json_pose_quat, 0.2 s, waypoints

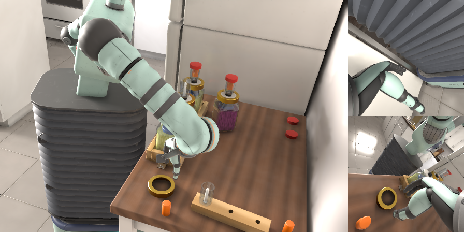R 259 -542 921, 0 2 -100, -24 97 2, 48, tips 12 9 105, 18 70 106, 3 70 105. L 53 285 513, 0 0 -100, -65 76 0, 81, tips 13 10 103, 18 -89 104, 3 -89 105. Base. Camera 183 -1212 1521, 9 83 -55, 100 -5 8
{"right": {"position": [0.259, -0.542, 0.921], "rotation": [0.002, -0.121, 0.993, 0.008], "gripper": 0.048, "thumb": [0.012, 0.009, 0.105], "index": [0.018, 0.070, 0.106], "middle": [0.003, 0.070, 0.105]}, "left": {"position": [0.053, 0.285, 0.513], "rotation": [0.000, -0.344, 0.939, -0.001], "gripper": 0.081, "thumb": [0.013, 0.010, 0.103], "index": [0.018, -0.089, 0.104], "middle": [0.003, -0.089, 0.105]}, "base": [0.000, 0.000, 0.000]}

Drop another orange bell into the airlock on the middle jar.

{"right": {"position": [0.247, -0.602, 0.884], "rotation": [0.000, -0.119, 0.993, 0.001], "thumb": [0.012, 0.008, 0.105], "middle": [0.003, 0.069, 0.106]}, "left": {"rotation": [-0.001, -0.346, 0.938, -0.002]}}
